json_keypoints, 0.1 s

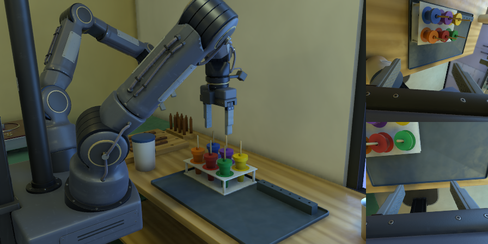R 452 -140 1052, 0 0 -100, 0 -100 0, 80. L 519 231 1059, 1 -65 -76, 0 -76 65, 91. Base. Camera -244 -947 1380, 55 78 -28, 81 -58 -4
{"right": {"points": [452.8, -139.9, 1172.3, 452.4, -89.6, 1052.4, 452.4, -189.9, 1052.2]}, "left": {"points": [518.0, 308.4, 1150.7, 518.9, 188.5, 1094.9, 518.7, 273.3, 1023.2]}, "base": [0.0, 0.0, 0.000]}

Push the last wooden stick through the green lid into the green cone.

{"done": true}
